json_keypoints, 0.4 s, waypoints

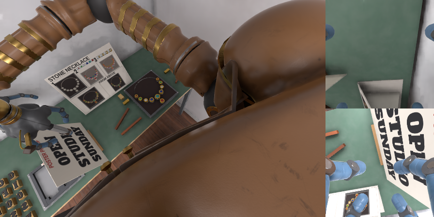R 456 245 289, 0 0 -100, 78 63 0, 69, tips 0 -45 179, 44 0 179, 0 44 179, -44 0 179. L 737 418 167, 2 -20 -98, 68 72 -14, 190, tips 0 105 179, 105 0 179, 0 -105 179, -105 0 179. Base. Camera 85 -32 810, 31 -25 -92, -61 -79 1
{"right": {"points": [456.5, 245.9, 409.0, 421.6, 217.4, 289.2, 491.0, 273.4, 288.8], "thumb": [0.0, -44.7, 178.7], "index": [44.5, 0.1, 179.1], "middle": [0.1, 44.2, 179.0], "ring": [-44.0, 0.2, 179.0]}, "left": {"points": [734.6, 443.0, 284.5, 808.9, 494.0, 152.8, 665.4, 343.0, 181.2], "thumb": [0.0, 105.0, 179.0], "index": [104.9, 0.0, 178.8], "middle": [0.0, -104.9, 178.8], "ring": [-104.9, 0.0, 178.8]}, "base": [0.0, 0.0, 0.000]}

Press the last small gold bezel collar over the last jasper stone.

{"right": {"points": [432.2, 364.5, 408.9, 405.1, 329.1, 288.8, 460.1, 400.0, 289.0], "thumb": [0.0, -44.3, 178.7], "index": [44.7, 0.1, 179.2], "middle": [0.1, 44.6, 179.1], "ring": [-44.4, 0.2, 179.1]}, "left": {"points": [734.7, 442.9, 284.6, 809.0, 494.0, 153.1, 665.6, 343.1, 181.2], "thumb": [0.0, 105.1, 179.0], "index": [104.8, 0.0, 179.3], "middle": [0.0, -104.8, 179.3], "ring": [-104.8, 0.0, 179.3]}, "base": [0.0, 0.1, 0.000]}
